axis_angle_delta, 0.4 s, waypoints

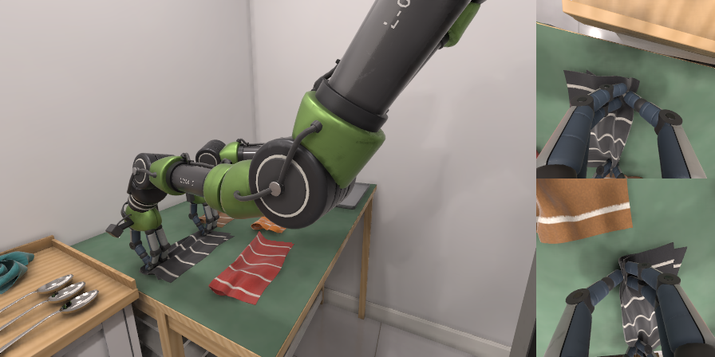R 680 -65 800, -5 0 -100, -100 4 5, 1, tips 0 -11 146, 12 7 147, -12 7 147. L 684 126 800, -1 0 -100, 100 7 -1, 0, tips 0 6 145, 12 -7 147, -12 -12 146. Base. Camera 182 462 1127, 45 -86 -25, -89 -45 -4

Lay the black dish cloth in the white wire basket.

right position: -0.3 0.0 1.9; rotation: 0.02 1.00 -0.08 0.2; gripper: 0.0; thumb: 0.0 2.3 -1.2; index: 0.0 -1.8 -0.9; middle: 0.0 -1.9 -1.0
left position: -0.4 0.1 1.7; rotation: 0.48 0.87 0.08 0.2; thumb: 0.0 -0.8 -0.4; index: 0.0 0.7 -0.3; middle: 0.0 0.3 -0.1
base: 0.0 0.0 0.0
